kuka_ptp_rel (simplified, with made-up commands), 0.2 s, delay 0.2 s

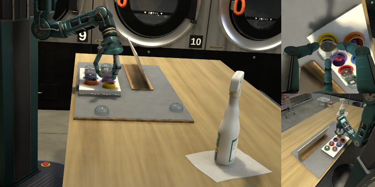R joints -17 -8 123 -26 -84 -142, 371 38 95, 0 0 -100, -90 44 0, 48, tips 0 -32 152, 28 16 152, -28 16 152. Torso joints 736. Base. Camera 1205 -1396 560, -41 86 -31, 89 45 8

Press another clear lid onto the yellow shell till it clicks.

PTP_REL {A1 -0.21, A2 -0.54, A3 -2.69, A4 -0.31, A5 2.79, A6 1.62}
GRIP(33.4)
